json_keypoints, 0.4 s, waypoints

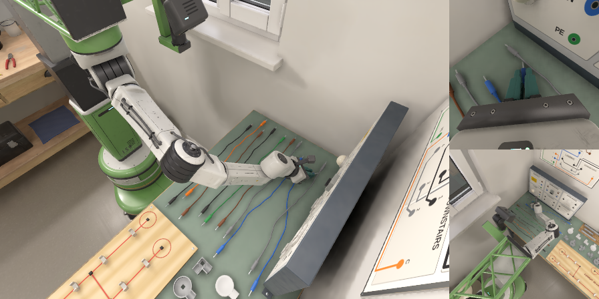R 949 333 878, 45 62 -64, 81 -58 0, 10. Base. Camera 994 -226 1691, -39 43 -81, 76 65 -2
{"arm": {"points": [895.4, 258.4, 955.2, 936.8, 342.2, 878.4, 961.5, 324.5, 878.4]}, "base": [0.0, 0.0, 0.000]}

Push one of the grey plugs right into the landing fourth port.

{"arm": {"points": [890.1, 271.5, 963.7, 934.3, 353.1, 887.0, 950.7, 341.7, 887.0]}, "base": [0.1, 0.1, 0.000]}
